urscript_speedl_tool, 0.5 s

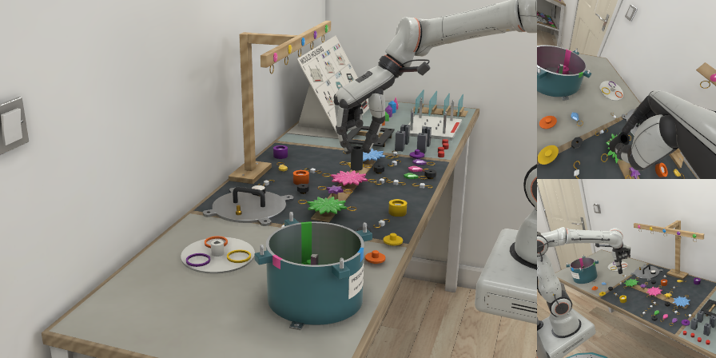R 200 585 1656, -3 100 -4, -98 -4 -17, 11, tips 21 43 176, 22 88 178, 10 64 89, -15 61 79, -31 59 72. Base. Camera 790, -1 37 93, 100 3 0

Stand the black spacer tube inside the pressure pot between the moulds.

speedl(in_tool([0.246, 0.140, 0.004, 0.01, 0.02, -0.32]), a=5)
rq_move(255)
set_thumb([0.000, 0.000, 0.000])
set_index([0.000, 0.000, 0.000])
set_middle([0.000, 0.000, 0.000])
set_ring([0.000, 0.000, 0.000])
set_little([0.000, 0.000, 0.000])
set_base([0.000, 0.000, 0.000])
